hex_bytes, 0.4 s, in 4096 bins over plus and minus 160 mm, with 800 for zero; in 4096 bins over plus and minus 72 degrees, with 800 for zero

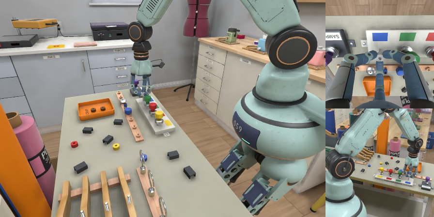R -85 351 756, 0 100 0, -15 0 -99, 14, tips 0 -15 146, 14 8 145, -13 7 146. Base. Camera 412, 0 50 87, 100 -1 0

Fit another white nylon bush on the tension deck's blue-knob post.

805801942800800800E1880076F8398B385484F74886B85C800800800
